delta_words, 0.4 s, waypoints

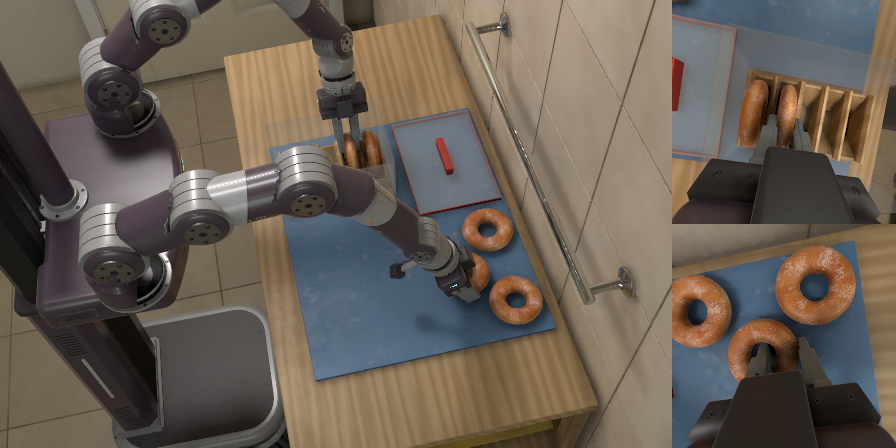R 148 1367 774, 42 90 9, 21 0 -98, 40. L -73 1299 1082, 8 91 -41, -98 0 -19, 22. Base. Camera 1392, -6 83 56, 100 8 0

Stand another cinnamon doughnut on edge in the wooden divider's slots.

R right 0 close 3 L right 0 open 15 B500500500
